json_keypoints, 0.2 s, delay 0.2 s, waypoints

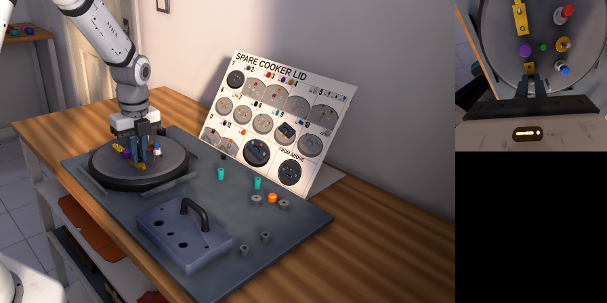R 533 40 78, 0 1 -100, 90 -43 0, 13. Base. Camera -113 -517 557, 79 38 -48, 45 -89 3
{"arm": {"points": [533.3, 39.4, 197.7, 518.3, 47.5, 77.8, 548.0, 33.4, 77.6]}, "base": [0.0, 0.0, 0.000]}

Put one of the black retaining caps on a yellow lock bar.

{"arm": {"points": [533.0, 39.3, 181.3, 523.8, 44.6, 61.3, 542.1, 35.9, 61.2]}, "base": [-0.1, 0.0, 0.000]}
